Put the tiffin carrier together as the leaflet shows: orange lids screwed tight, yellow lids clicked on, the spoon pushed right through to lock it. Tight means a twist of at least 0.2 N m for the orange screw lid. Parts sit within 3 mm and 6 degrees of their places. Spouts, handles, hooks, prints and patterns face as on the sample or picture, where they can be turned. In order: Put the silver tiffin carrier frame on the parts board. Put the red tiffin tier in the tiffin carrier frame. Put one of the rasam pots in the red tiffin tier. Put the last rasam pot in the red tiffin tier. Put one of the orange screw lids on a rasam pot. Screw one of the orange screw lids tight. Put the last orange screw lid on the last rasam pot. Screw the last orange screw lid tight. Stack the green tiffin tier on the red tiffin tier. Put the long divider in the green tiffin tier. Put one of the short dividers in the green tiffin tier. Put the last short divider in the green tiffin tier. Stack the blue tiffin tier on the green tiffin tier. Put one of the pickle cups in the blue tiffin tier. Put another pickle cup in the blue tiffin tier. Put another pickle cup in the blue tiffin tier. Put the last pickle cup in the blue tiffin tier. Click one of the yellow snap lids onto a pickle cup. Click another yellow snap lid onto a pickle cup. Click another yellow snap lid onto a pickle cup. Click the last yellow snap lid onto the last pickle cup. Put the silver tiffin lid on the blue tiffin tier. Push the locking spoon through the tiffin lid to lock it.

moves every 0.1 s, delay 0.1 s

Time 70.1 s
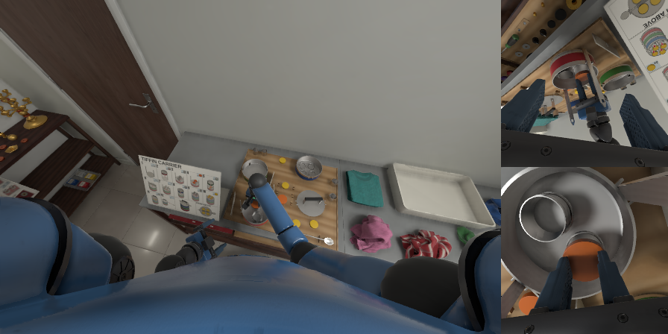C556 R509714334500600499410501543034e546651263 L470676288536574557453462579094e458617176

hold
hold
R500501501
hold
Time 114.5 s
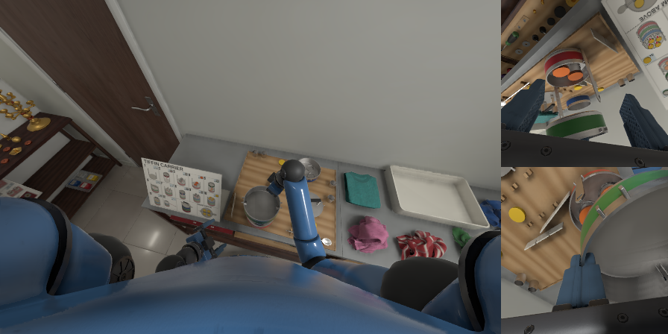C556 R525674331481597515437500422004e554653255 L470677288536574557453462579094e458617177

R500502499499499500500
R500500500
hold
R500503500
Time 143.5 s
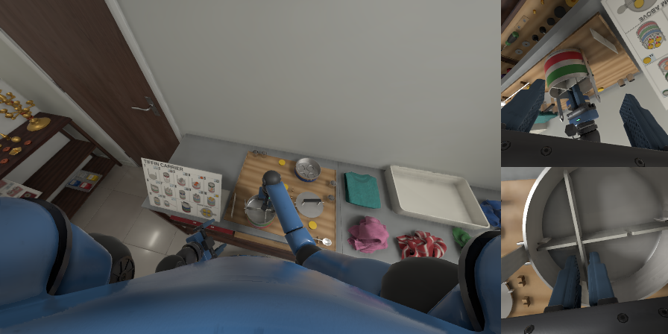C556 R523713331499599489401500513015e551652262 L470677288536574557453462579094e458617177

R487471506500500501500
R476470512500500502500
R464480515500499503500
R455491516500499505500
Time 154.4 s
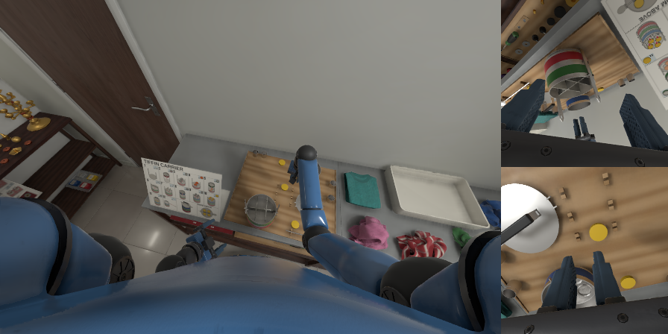C556 R562693360502600507407500537024e557648276 L470677288536574557453462579094e458617177

R546497524505506497500
R546498524505506497500
R546499524504506497500
R546499523504506497500
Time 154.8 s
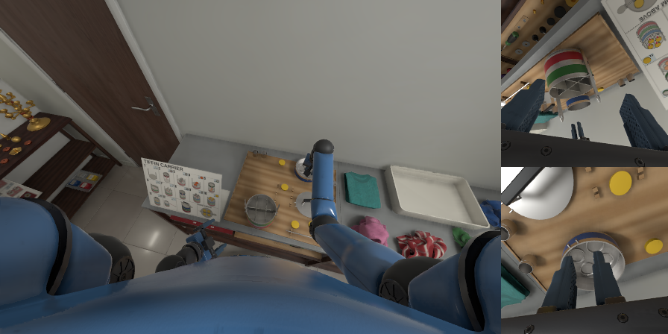C556 R582692371507599513411500546024e564644283 L470677288536574557453462579094e458617177

R545499523505506497500
R543500522505506497500
R535500518503505498500
R524500513502504499500
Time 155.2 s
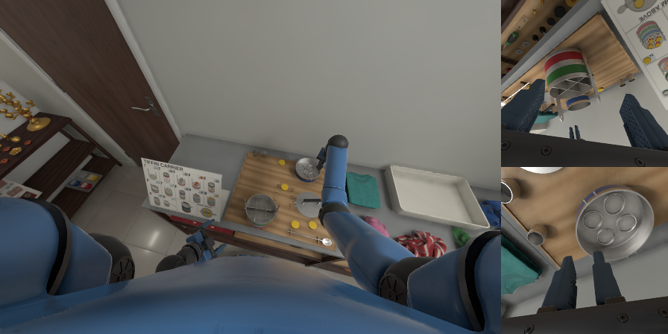C556 R602693381512598519416500554024e571638292 L470677288536574557453462579094e458617177

R512500507
hold
hold
hold
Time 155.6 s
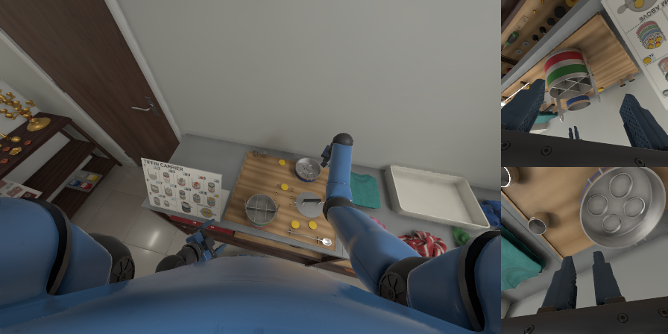C556 R607693383513597519417500556024e574635296 L470677288536574557453462579094e458617177

hold
R500500500
hold
R499500500
R499500500
hold
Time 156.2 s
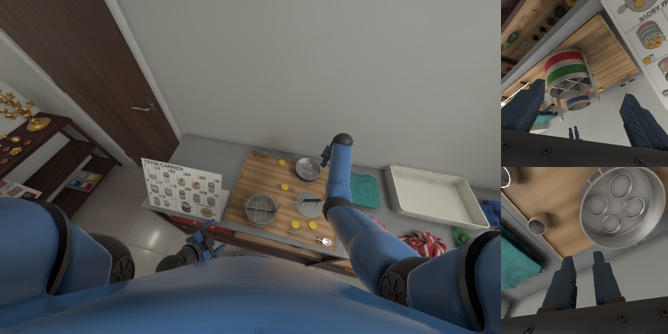C556 R607693383513597520417500556024e574635296 L470677288536574557453462579094e458617177

hold
R500502500 L500502500
R500509500e500510499 L500509500e500509500
R500517500e499519499 L500517500e500518500
R500522500e500523499 L500521500e500522500
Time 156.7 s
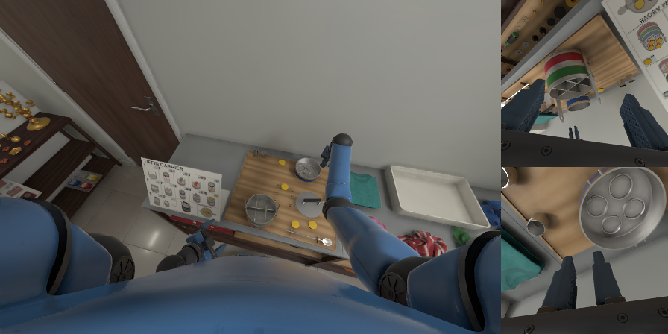C556 R606693383513597520417500556024e574635296 L470678288536574557453462579094e458618177

R500520500e500522499 L500520500e500521500
R500516500e500519499 L500517500e500518500
R500508500e500511500 L500509500e500510500
hold
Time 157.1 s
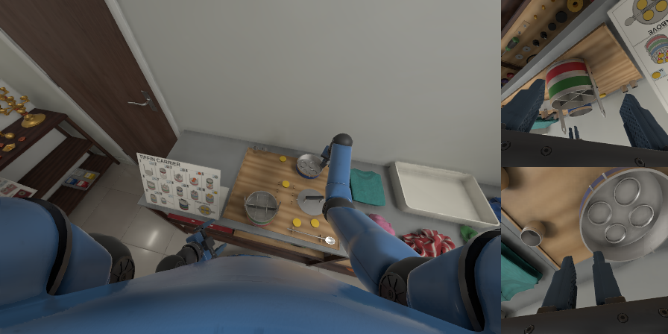C556 R606693383513597519417500556024e574635295 L470677288536574557453462579094e458617177

hold
hold
hold
R500511500 L500500500
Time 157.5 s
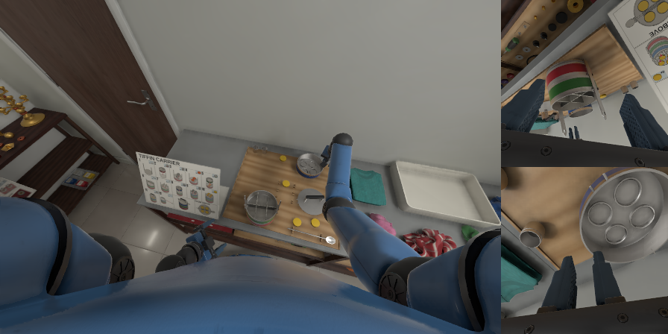C556 R606692383513597520417500556024e574635296 L470677288536574557453462579094e458617177

R500522500
R500529500500500499500
R501532500
R500530499
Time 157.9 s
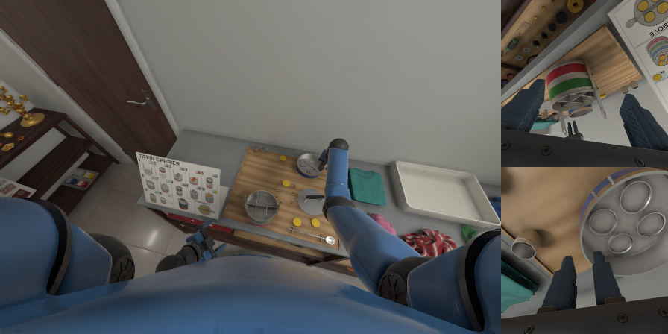C556 R606703383514597519417500556024e574634296 L470677288536574557453462579094e458617177

R500524499
R500518500
R500512500
R500506500
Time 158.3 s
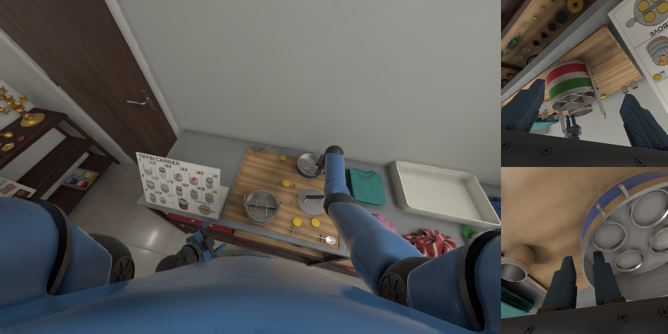C556 R607713383514597519417501556024e575632299 L470677288536574557453462579094e458617177

R500502500
hold
R500499500500500500476
hold
hold
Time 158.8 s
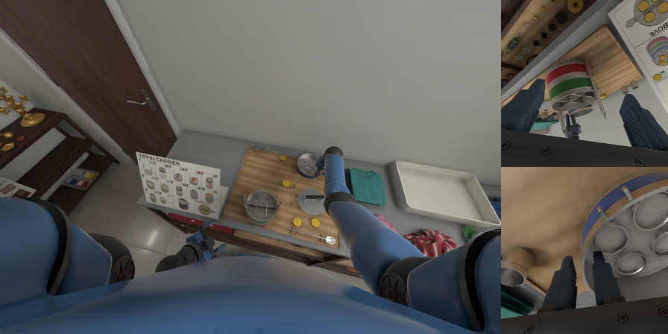C556 R607714383514597519417501556024e575632300 L470677288536574557453462579094e458617177

hold
hold
hold
hold
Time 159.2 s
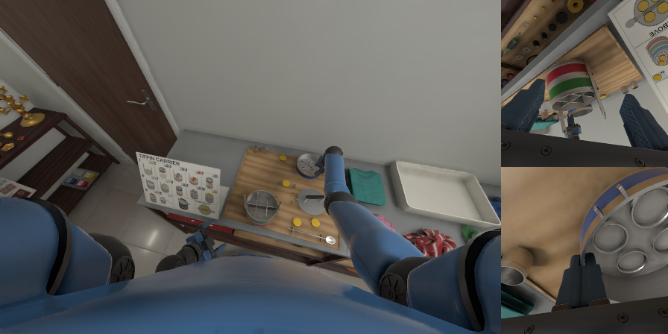C556 R607714383514597520417500556005e575632300 L470677288536574557453462579094e458617177

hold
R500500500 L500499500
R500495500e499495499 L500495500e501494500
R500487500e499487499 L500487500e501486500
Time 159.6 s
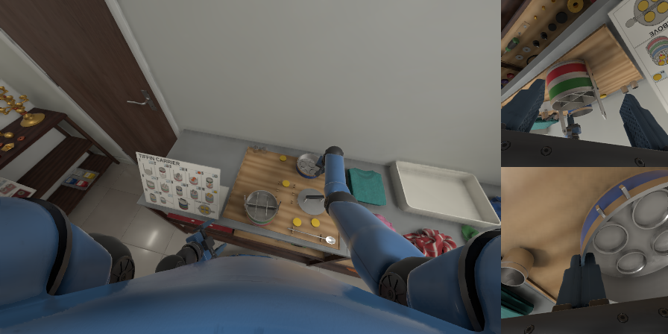C556 R606714383513597519417500556004e576632300 L470677288536574557453462579094e458617177

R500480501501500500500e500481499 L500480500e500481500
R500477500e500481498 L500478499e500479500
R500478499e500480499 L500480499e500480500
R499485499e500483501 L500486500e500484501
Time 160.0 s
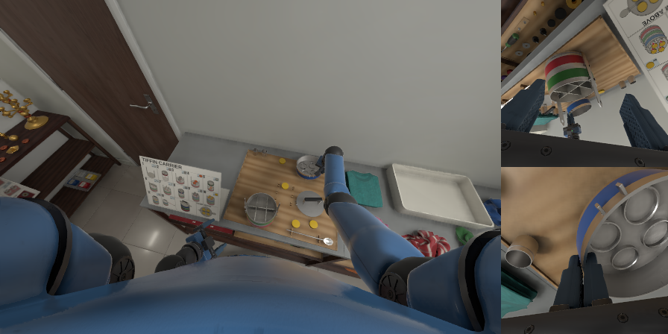C556 R607713383514597520417500556010e575633299 L470676288536574557453462579094e458618177

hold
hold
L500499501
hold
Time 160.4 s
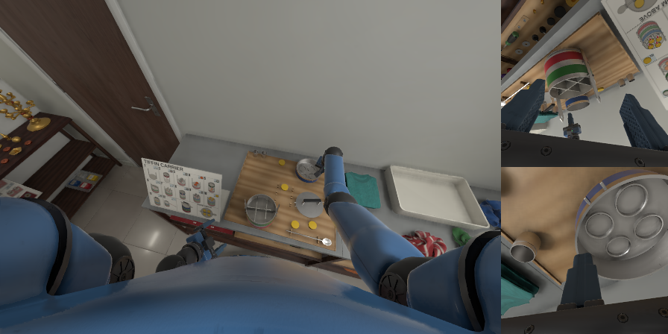C556 R606714383514597520417500556000e575632299 L470677288536574557453462579094e458618177

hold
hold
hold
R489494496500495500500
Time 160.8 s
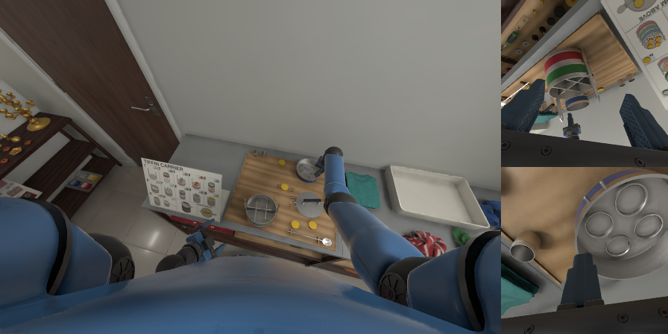C556 R606714383514597520417500556000e575632299 L470677288536574557453462579094e457618177

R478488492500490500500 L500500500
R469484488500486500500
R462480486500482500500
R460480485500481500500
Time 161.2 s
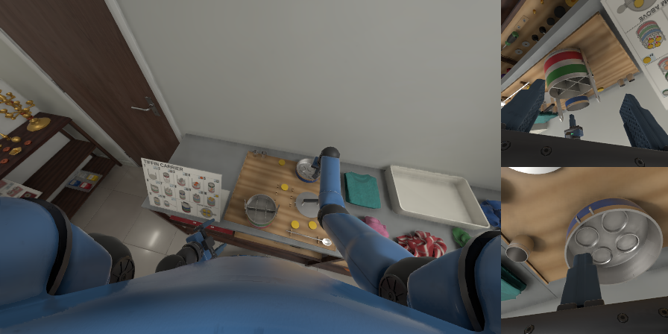C556 R596708379510597522409500541000e570639291 L470677288536574557453462579094e457618177

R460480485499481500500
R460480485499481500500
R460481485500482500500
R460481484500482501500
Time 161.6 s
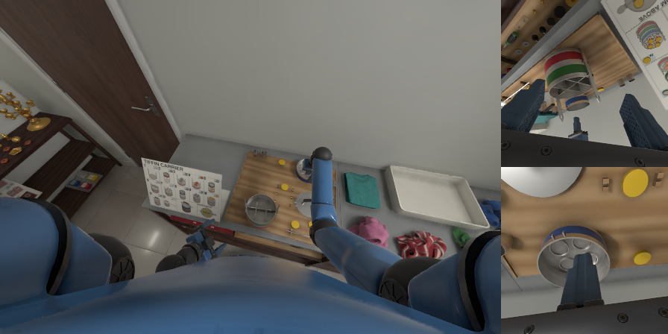C556 R578699372504597524401501513000e564645281 L470677288536574557453462579094e457618177

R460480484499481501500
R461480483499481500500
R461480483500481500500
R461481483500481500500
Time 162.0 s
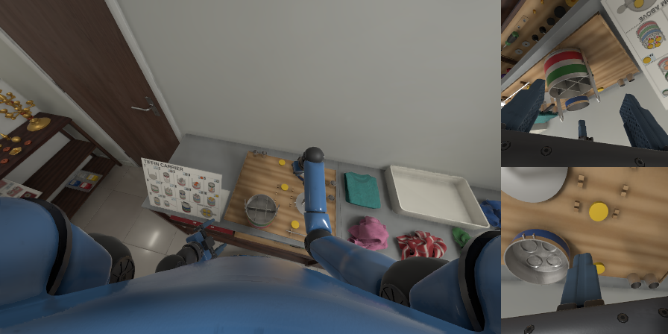C556 R563691366498597524401501488000e559649273 L470677288536574557453462579094e457618177

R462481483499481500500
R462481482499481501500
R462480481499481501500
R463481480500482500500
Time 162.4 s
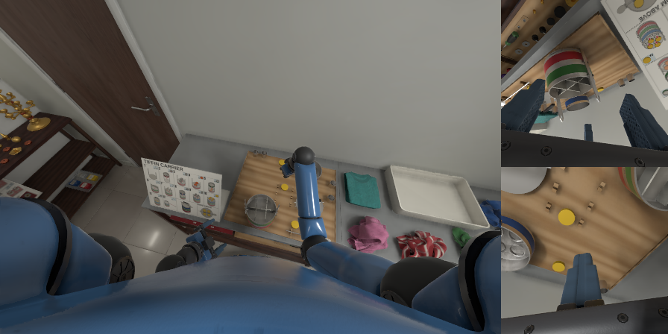C556 R544681357490597522410501457000e556650269 L470677288536574557453462579094e457617177

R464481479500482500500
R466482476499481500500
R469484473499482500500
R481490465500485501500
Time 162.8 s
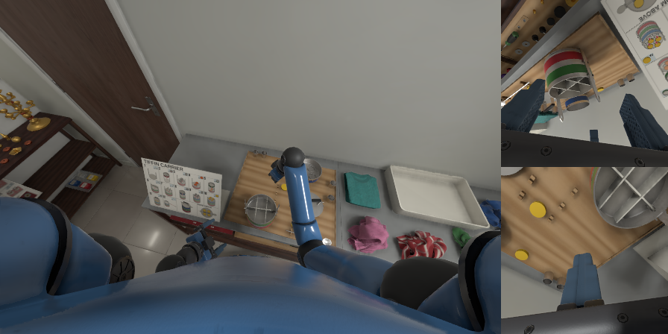C556 R528673346485597518426501433000e553651266 L470677288536574557453462579094e458618177

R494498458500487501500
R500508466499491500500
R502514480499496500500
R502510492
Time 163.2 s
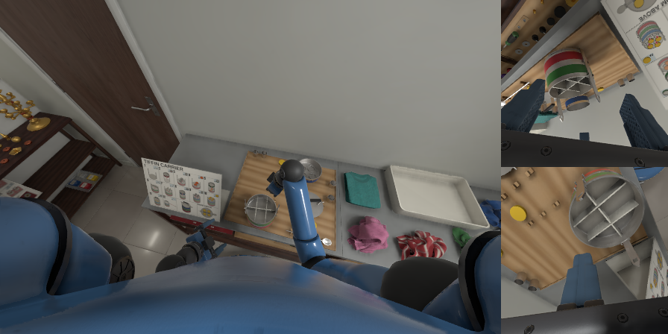C556 R525674331482597515438501421000e554653255 L470677288536574557453462579094e457618177

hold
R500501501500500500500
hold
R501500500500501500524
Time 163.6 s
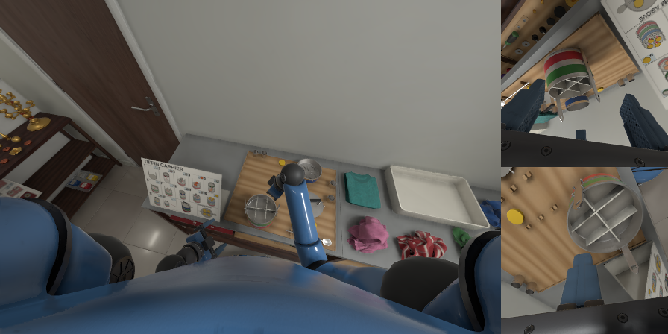C556 R525676330482597515439501421000e555653251 L470677288536574557453462579094e458617177

R509501505500505500500
R519504512500510500500
R527507517500514500500
R531508521500517500500
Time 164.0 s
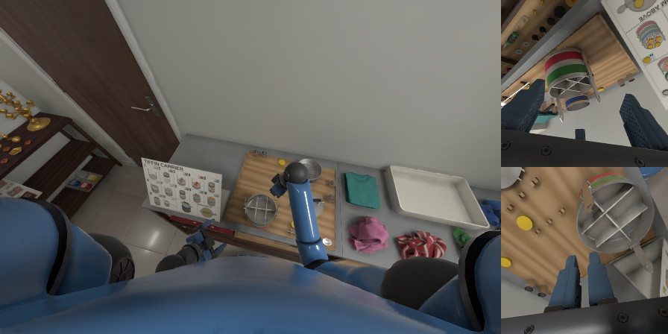C556 R531677334483597517431501428022e555653253 L470677288536574557453462579094e458618177

R533508522500519500500
R534507522500519500500
R534507521500519500500
R534508521501519499500
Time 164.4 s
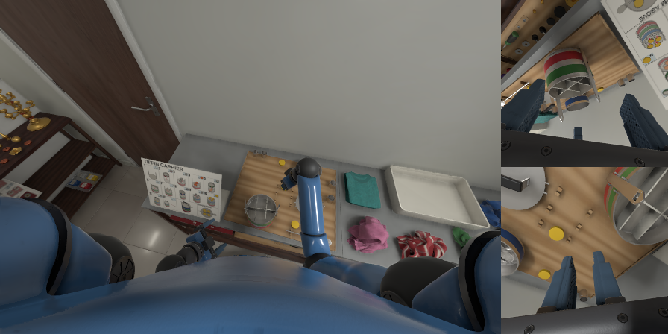C556 R546681343488597520413500451024e556653256 L470677288536574557453462579094e458617177

R534508520500518499500
R533508521500518500500
R534508522500519500500
R534507521500519499500
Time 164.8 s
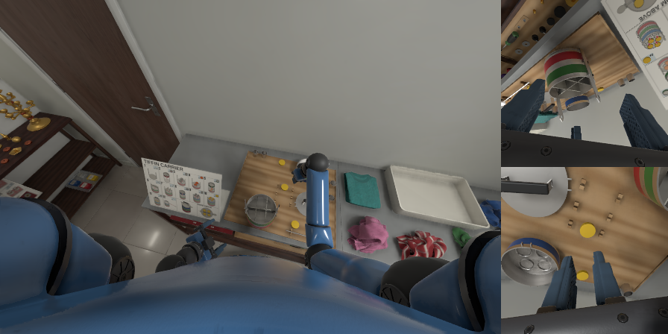C556 R561685353494597523403500478024e558652263 L470677288536574557453462579094e458617177

R534507520501519499500
R534508520501518500500
R533508521500518500500
R533507521500519500500
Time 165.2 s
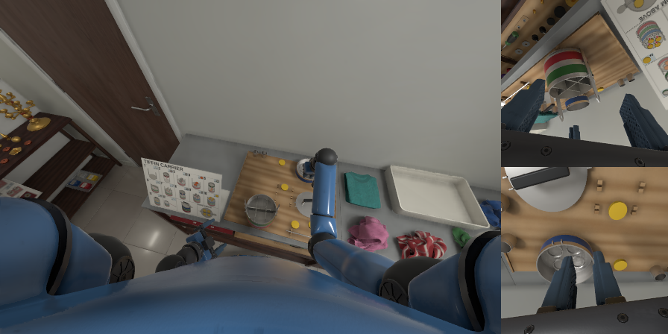C556 R574688361501597524400500503024e562649271 L470677288536574557453462579094e458617177

R534507520500519499500
R534508520500518499500
R533508520501518500500
R533507520501519500500
